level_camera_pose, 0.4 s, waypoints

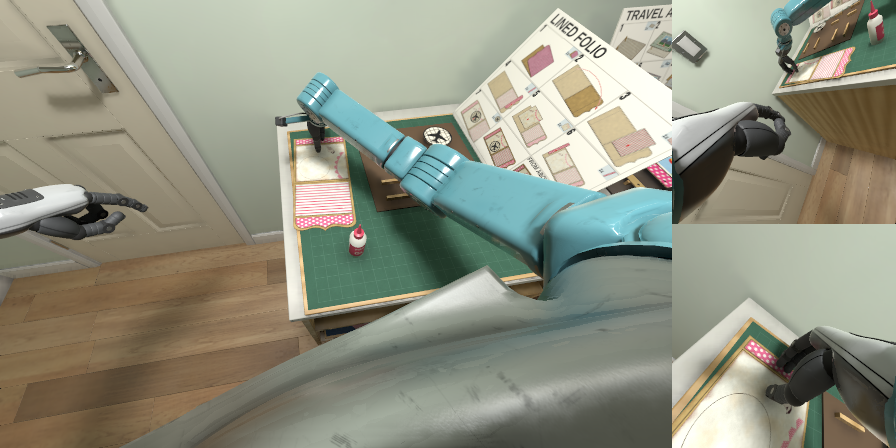R -50 505 562, 0 100 -3, -2 3 100, 31, tips 15 23 125, 21 69 125, 4 70 125. L -380 374 198, 2 100 4, -43 4 -90, 0, tips 32 -78 94, 29 -110 121, 5 -40 64. Base. Camera 532, 0 86 50, 100 0 0
R487626390500600497498503600031t500500500i500500500m500500500 L405593299502600504457504410000t500500500i500500500m500500500 B500500500

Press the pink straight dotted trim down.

R489623388500600497498503600038t500495500i500507500m500505500 L405593300
